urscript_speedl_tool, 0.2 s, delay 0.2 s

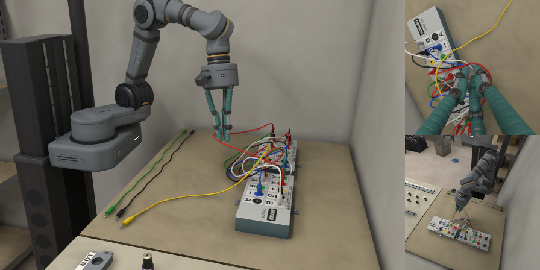R 63 367 934, 8 97 -25, -99 5 -12, 14. Base. Camera 1340, 0 36 93, 100 -1 0

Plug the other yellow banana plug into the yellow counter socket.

speedl(in_tool([0.051, 0.191, 0.081, -0.71, 0.20, -0.79]), a=5)
rq_move(231)
set_base([0.000, 0.001, 0.01])
